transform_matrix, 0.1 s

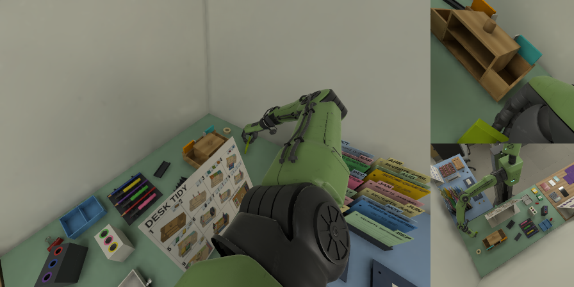R 348 -632 71, 0 0 -100, 94 34 0, 8, tips 15 35 125, 24 58 126, 6 57 126, -10 41 66. Base. Head -49 46. Camera 103 -61 662, 46 -52 -72, -75 -66 0
matrix: -0.337 0.941 -0.003 0.348 0.941 0.337 -0.003 -0.632 -0.001 -0.004 -1.000 0.071; gripper: 0.008; thumb: 0.015 0.035 0.125; index: 0.024 0.058 0.126; middle: 0.006 0.057 0.126; ring: -0.010 0.041 0.066
base: 0.000 0.000 0.000
head: -0.851 0.800

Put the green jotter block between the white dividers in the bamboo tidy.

matrix: -0.337 0.941 -0.003 0.348 0.941 0.337 -0.004 -0.632 -0.002 -0.004 -1.000 0.071; gripper: 0.000; thumb: 0.015 0.044 0.123; index: 0.023 0.053 0.125; middle: 0.006 0.056 0.125; ring: -0.010 0.041 0.065
